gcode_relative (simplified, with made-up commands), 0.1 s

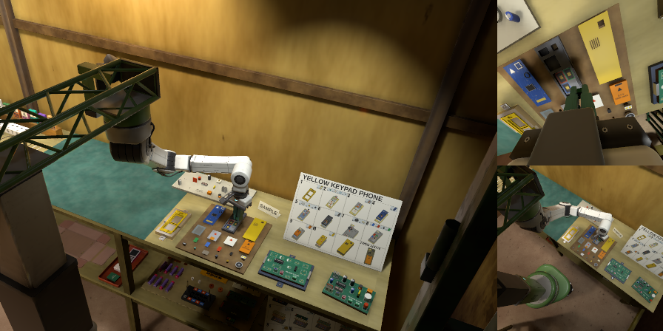R 653 -250 938, 0 0 -100, -20 -98 -1, 9. Base. Camera -507 -770 2084, 76 32 -57, 43 -90 7

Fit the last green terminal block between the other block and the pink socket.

G91 G1 X-8.1 Y-16.0 Z0.1 A-0.2 B0.4 C-4.2 S6.4
